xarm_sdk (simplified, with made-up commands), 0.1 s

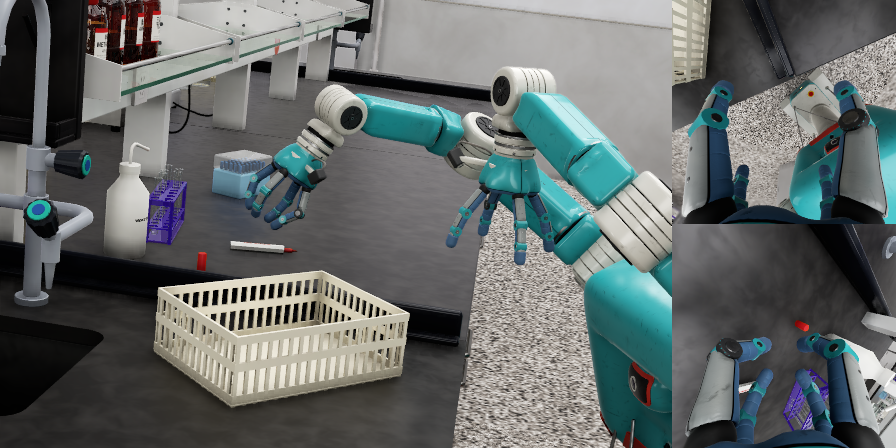R 696 -367 103, 52 0 -85, 67 -62 41, 42, tips 0 -27 123, 28 0 123, 0 28 123, -27 0 123. L 418 -14 166, 0 0 -100, 0 -100 0, 126, tips 0 73 123, 73 0 123, 0 -73 123, -73 0 123. Camera 1018 1421 543, -24 -94 -24, -97 21 11
right.set_servo_cartesian([696.0, -367.1, 102.9, 154.6, -19.0, 55.9])
right.set_gripper_position(281)
right.move_thumb(0.0, -27.4, 123.1)
right.move_index(27.7, 0.0, 123.0)
right.move_middle(0.0, 27.7, 123.0)
right.move_ring(-27.4, 0.0, 123.4)
left.set_servo_cartesian([417.8, -14.1, 166.5, -180.0, 0.1, 0.0])
left.set_gripper_position(850)
left.move_thumb(0.0, 72.7, 123.1)
left.move_index(72.8, 0.0, 123.1)
left.move_middle(0.0, -72.8, 123.1)
left.move_ring(-72.8, 0.0, 123.1)

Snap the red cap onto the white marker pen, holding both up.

right.set_servo_cartesian([715.3, -368.3, 86.2, 155.0, -21.5, 47.8])
right.move_thumb(0.0, -27.6, 123.1)
right.move_index(27.7, 0.0, 123.6)
right.move_middle(0.0, 27.7, 123.6)
right.move_ring(-27.9, 0.0, 123.6)
left.set_servo_cartesian([417.8, -14.3, 166.5, -180.0, 0.2, 0.0])
